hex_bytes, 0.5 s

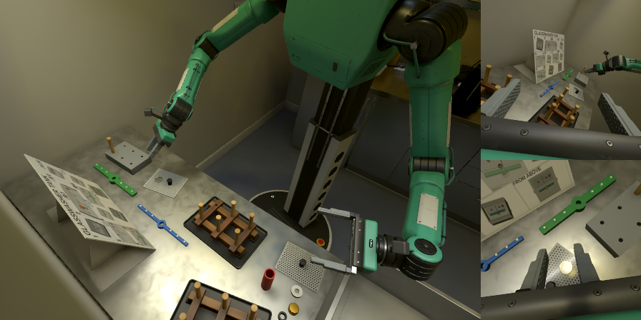R -306 684 765, -57 78 -27, -42 1 91, 36. L 224 531 327, -95 11 30, 26 -29 92, 110. Base. Camera 848, 5 68 73, 100 -7 0

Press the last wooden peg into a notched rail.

A85CEFA096857F69E2ABA801804803800800800000800800800
